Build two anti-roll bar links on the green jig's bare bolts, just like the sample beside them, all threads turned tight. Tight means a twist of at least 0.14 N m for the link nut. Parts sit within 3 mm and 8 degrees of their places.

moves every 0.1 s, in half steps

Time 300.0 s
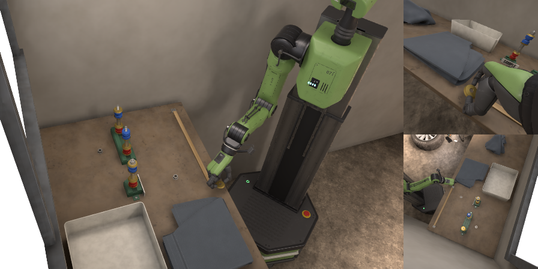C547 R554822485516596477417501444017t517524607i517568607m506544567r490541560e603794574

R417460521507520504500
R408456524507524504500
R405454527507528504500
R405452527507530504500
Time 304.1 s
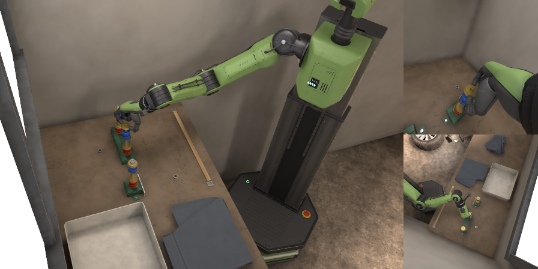C547 R462786517485597483416497555017t517525606i517569608m506544567r490541560e537762565

R500504500503494503500
R500504500500494503500
R501506499500496503500
R501512499
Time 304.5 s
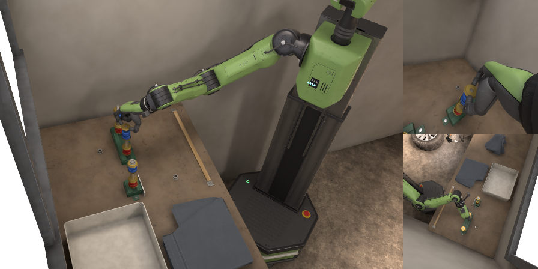C547 R462787517484597483415495552017t517525606i517569608m506544567r490541560e538763567

R501518499500498500500
R500520500
R500518500499500501500
R500512500
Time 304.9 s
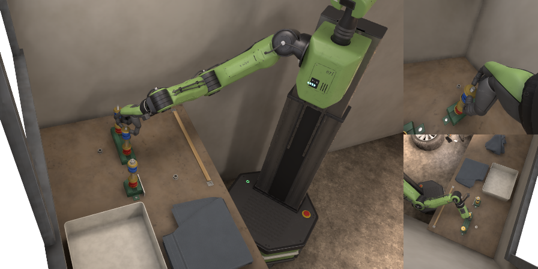C547 R462791517484597482414495551017t517525606i517569608m506544567r490541560e539764567

R503506500499500501500
hold
hold
R499498499t500501500m500499501
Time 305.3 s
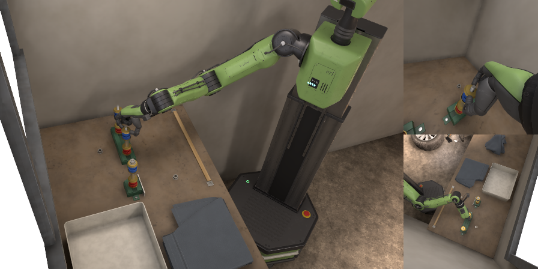C547 R462792517483597482414495551017t517525606i517569608m506544567r490541560e539765568

Rt500499503i499500505
Rt501491513i498512515m500499502r500500501
Rt500477517i497528516m500500504r500499503
Rt498469514i499534510m500500505r500499505
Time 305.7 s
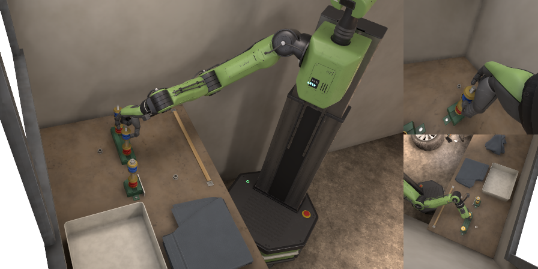C547 R462791517483597482414495551041t518510621i514589624m506543571r490541562e539765568

Rt499473506m500500505r500499505
Rt499485500
Rt499494498
hold
Ri500501500
hold
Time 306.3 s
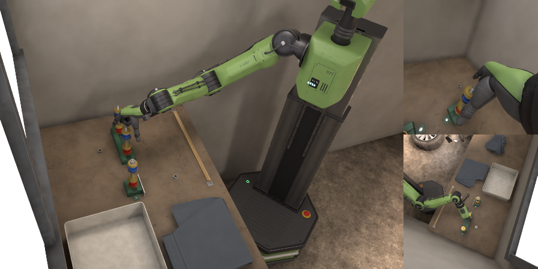C547 R462791517483597482414495551071t515488623i515606624m506543574r490540566e539765568

hold
R521498513504502499500t500507502i500496502
R545500523510504496500t500515502i500488502
R566512524513500493500
